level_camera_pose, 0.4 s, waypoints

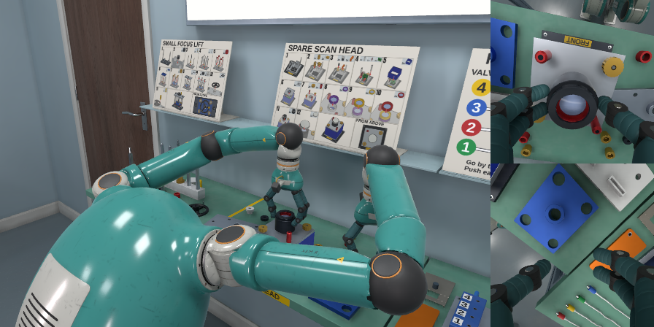R 296 497 744, 1 100 0, 100 -1 8, 48, tips 0 -33 145, 12 32 147, -12 32 146. L 115 492 923, 0 100 0, -84 0 54, 53, tips 0 37 146, 12 -33 147, -12 -34 147. Base. Camera 651, 0 34 94, 100 0 0
R574624436501600500600499508048t500500500i500500500m500500500 L529623481500600500416500554053t500500500i500500500m500500500 B500500500

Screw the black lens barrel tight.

Ri500499500 L529623481500600500401500486062t500503500i500496500m500495500
